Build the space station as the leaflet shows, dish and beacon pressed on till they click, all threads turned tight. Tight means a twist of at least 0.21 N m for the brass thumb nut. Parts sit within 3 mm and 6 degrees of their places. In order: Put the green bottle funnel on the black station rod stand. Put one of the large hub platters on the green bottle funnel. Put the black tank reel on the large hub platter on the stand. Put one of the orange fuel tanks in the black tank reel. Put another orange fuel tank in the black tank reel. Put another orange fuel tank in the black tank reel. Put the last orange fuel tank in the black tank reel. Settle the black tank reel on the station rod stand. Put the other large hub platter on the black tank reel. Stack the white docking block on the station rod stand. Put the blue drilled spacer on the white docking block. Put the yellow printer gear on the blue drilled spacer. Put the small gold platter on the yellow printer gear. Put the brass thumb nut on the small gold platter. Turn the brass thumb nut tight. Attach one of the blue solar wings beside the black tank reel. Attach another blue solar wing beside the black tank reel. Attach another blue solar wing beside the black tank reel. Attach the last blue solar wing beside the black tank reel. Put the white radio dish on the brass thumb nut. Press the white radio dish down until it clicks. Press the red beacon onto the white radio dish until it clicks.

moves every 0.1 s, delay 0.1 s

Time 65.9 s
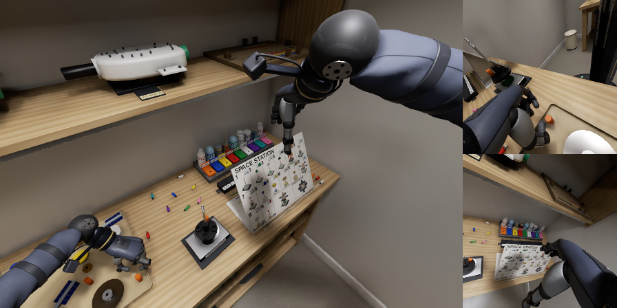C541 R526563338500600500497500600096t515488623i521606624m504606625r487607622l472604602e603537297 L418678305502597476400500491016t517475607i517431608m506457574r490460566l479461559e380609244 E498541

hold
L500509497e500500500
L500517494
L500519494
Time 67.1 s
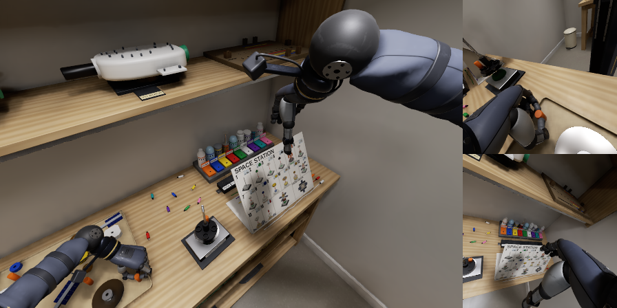C541 R526563338500600500497500600096t515488623i521606624m504606625r487607622l472604602e603537297 L418689302502597476400500491006t518470607i518441609m507457574r490460566l479461559e383613244 E498541

Lt501496498i501504497m500500497r500500497l500500498
Lt500495497i501506497
Lm500500497r500500497l501500497
L500498500t500495498i501508497m500500497r500500497
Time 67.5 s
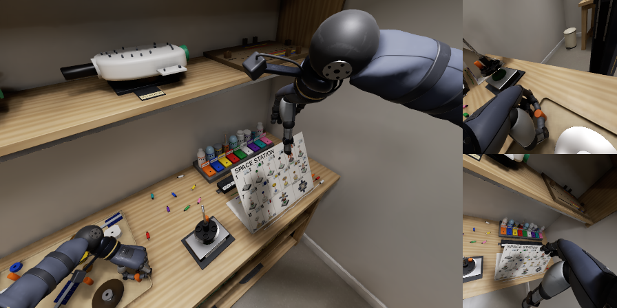C541 R526563338500600500497500600096t515488623i521606624m504606625r487607622l472604602e603537297 L418689302502597476400500491004t518468606i518441608m507457571r490460563l478461557e383613244 E498541

L500491500m500500497l501499498
L501483501m500500497r500500497l500500498
L505477504500495500500m500500497l500500498
L511476508500489500500m500500497r500499497l500500498
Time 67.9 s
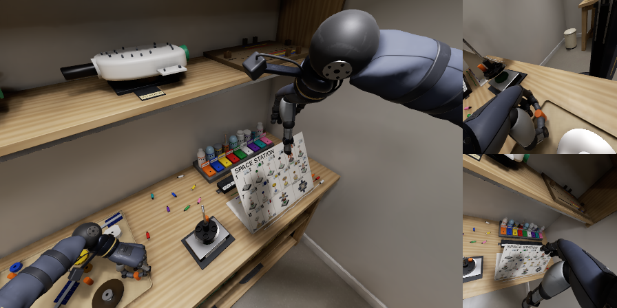C541 R526563338500600500497500600096t515488623i521606624m504606625r487607622l472604602e603537297 L419684303502597476401500490004t518468607i518441609m507457568r490460560l479460555e381611244 E498541

L520479515499480500500
L528483521499473501500m500499497r500499498l500499498
L531485524499470501500
L532485524500469500500r500499498
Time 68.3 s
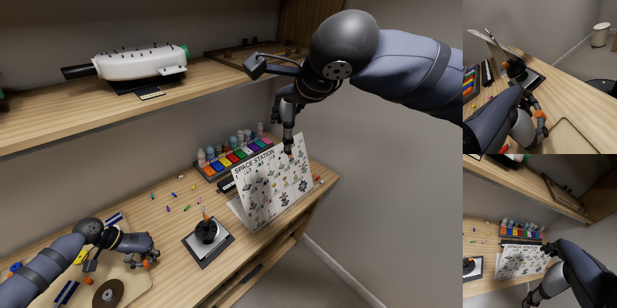C541 R526563338500600500497500600096t515488623i521606624m504606625r487607622l472604602e603537297 L428676310509597477409499459004t518468607i518441609m507456564r490459558l478459552e380610241 E498541

L532485524500468500500
L532485524500468500500m500499499r500499499l500499499
L532485523499468500500
L533485523499469499500
